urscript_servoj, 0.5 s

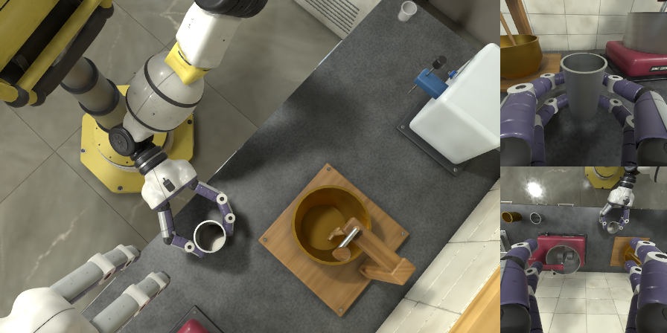R joints 152 32 -130 75 -43 105 128, 652 -400 1398, 0 0 -100, 13 99 0, 202, tips 29 -117 235, 29 116 235, -29 116 235, -29 -116 235. L joints 108 -13 -128 112 -160 85 46, 681 -205 918, 91 -32 -26, -33 -95 0, 61, tips 30 43 234, 29 -44 234, -29 -47 234, -29 46 234. Torso joints 591. Camera 783 -186 1995, -11 18 -98, 85 53 0
servoj([2.6495, 0.5646, -2.2652, 1.3068, -0.7574, 1.8253, 2.2298]) # right
rq_move(0) # right
set_thumb([0.029, -0.117, 0.235]) # right
set_index([0.029, 0.116, 0.235]) # right
set_middle([-0.029, 0.116, 0.235]) # right
set_ring([-0.029, -0.116, 0.235]) # right
servoj([1.8894, -0.2254, -2.2420, 1.9565, -2.7973, 1.4812, 0.7995]) # left
rq_move(177) # left
set_thumb([0.030, 0.043, 0.234]) # left
set_index([0.029, -0.044, 0.234]) # left
set_middle([-0.029, -0.047, 0.234]) # left
set_ring([-0.029, 0.046, 0.234]) # left
set_torso([0.591])

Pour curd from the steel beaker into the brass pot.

servoj([2.6500, 0.5655, -2.2654, 1.3105, -0.7576, 1.8233, 2.2317]) # right
servoj([1.9669, -0.1621, -2.1805, 2.0118, -2.7399, 1.4334, 0.7591]) # left
rq_move(196) # left
set_thumb([0.029, 0.019, 0.227]) # left
set_index([0.029, -0.010, 0.223]) # left
set_middle([-0.029, -0.011, 0.223]) # left
set_ring([-0.029, 0.011, 0.223]) # left
set_torso([0.592])
